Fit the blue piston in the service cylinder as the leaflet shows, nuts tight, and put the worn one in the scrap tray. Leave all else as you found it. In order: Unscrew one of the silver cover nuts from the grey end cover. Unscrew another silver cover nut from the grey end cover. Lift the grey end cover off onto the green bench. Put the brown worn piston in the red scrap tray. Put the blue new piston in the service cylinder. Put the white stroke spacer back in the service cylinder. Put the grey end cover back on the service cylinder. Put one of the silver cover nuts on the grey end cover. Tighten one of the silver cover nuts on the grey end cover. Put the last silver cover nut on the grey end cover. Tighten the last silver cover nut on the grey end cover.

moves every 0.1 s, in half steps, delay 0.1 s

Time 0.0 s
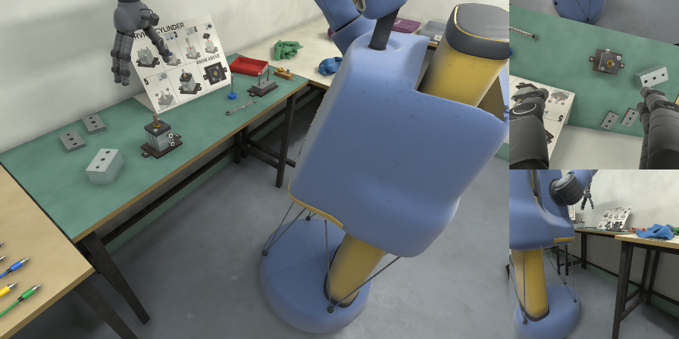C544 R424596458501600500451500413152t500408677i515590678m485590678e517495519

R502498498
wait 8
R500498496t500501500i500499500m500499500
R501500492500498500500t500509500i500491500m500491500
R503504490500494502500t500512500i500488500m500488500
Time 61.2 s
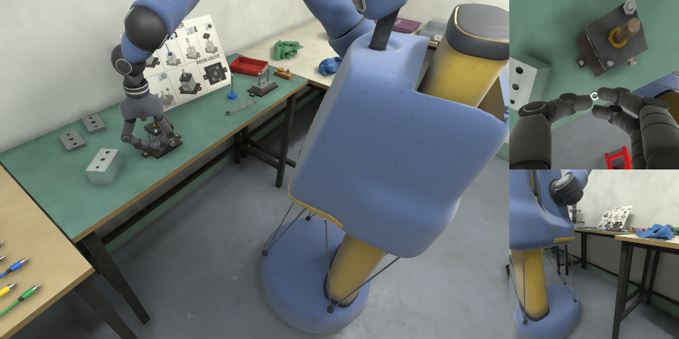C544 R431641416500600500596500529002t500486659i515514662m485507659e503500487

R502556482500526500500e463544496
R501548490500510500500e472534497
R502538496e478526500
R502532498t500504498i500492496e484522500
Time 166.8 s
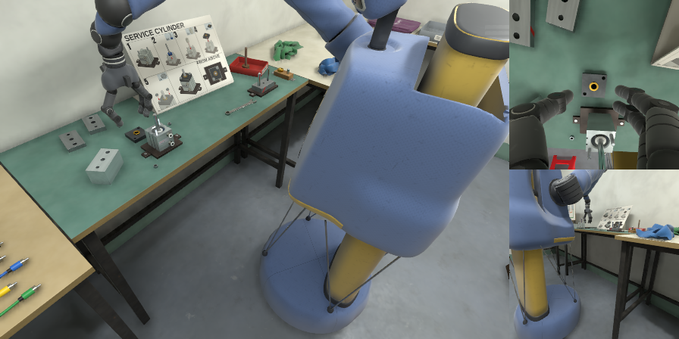C544 R404637453500600500562500579070t500453676i515545678m485545678e495514510

R500534496500502500500
R500544498
R502544498500502500500
R502540498
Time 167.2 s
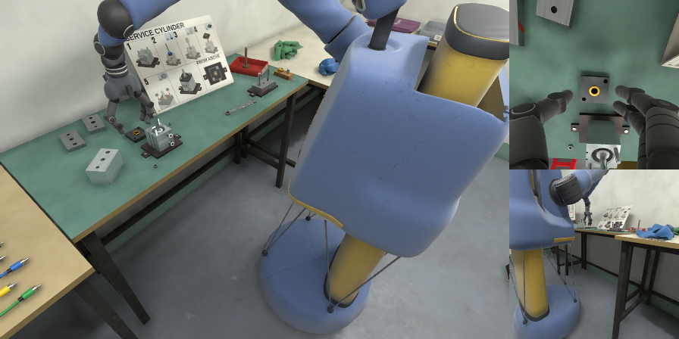C544 R404646453500600500562500578070t500453676i515545678m485545678e493518511

R502532498
R502526498e490514497
R502520498e491510495
R502512498e492512499
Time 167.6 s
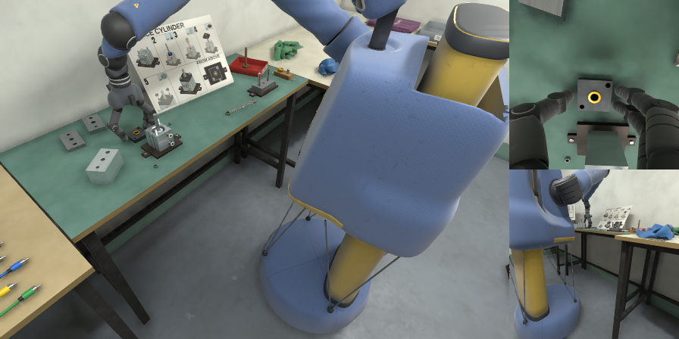C544 R404653453500600500563500578070t500453676i515545678m485545678e490523511

hold
R500506500
hold
Rm500501501
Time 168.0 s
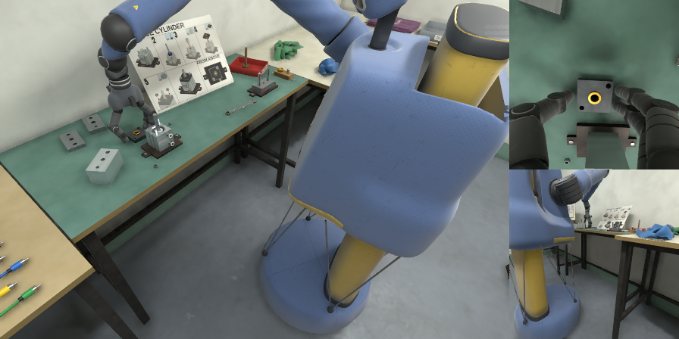C544 R404654453501600500563499578070t500453676i515545678m485545678e489523511

Rt500504501i500496501m500496501
Rt500505500i500495500
Rm500495500
Rt500505500i500495500m500495500
Rt500505500i500495500
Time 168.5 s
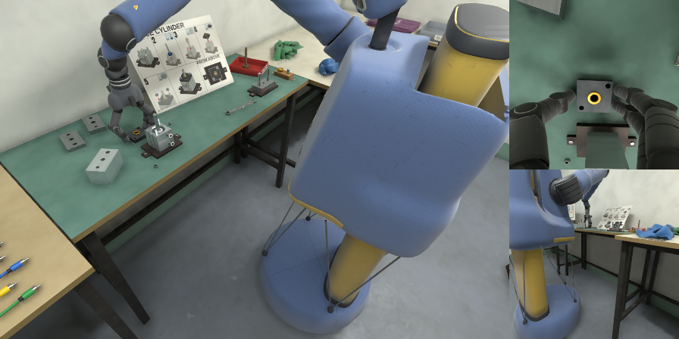C544 R404654453501600500563499578065t500456677i515542678m485544678e489523510

Rm500495500
Rt500505500i500495500m500500501
Rt500501500
R502506498500500502500i500500501
Rt500506499i500496500m500495500
Rt500512498i500492499m500491499
